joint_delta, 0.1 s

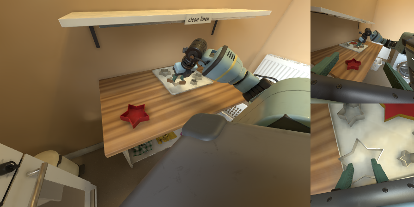R joints 37 74 12 111 -117 91 41, 480 -551 63, 42 -19 -89, -44 -90 -2, 43. L joints 119 65 -80 126 -18 29 -72, 425 81 245, 4 -100 -7, -100 -4 -7, 110. Torso joints 349. Camera 191 -59 394, 50 -51 -70, -72 -70 0

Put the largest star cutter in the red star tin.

R591513417560523529555503 L505500500500499500504500 T498
